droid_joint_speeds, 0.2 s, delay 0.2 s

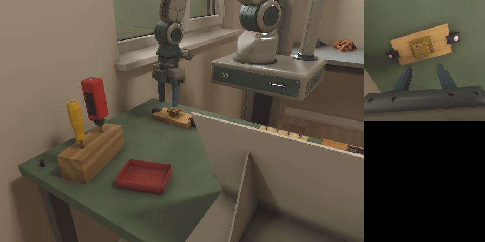R joints 29 34 4 133 -14 11 -6, 391 -159 90, 3 -2 -100, 11 99 -2, 52. Torso joints 600. Base. Camera 1023 386 426, -71 -55 -45, -61 79 -1

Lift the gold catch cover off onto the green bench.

[0.08, 0.00, 0.03, 0.06, -0.12, 0.00, -0.17, 0.53, 0.000, 0.000, 0.000, 0.00]
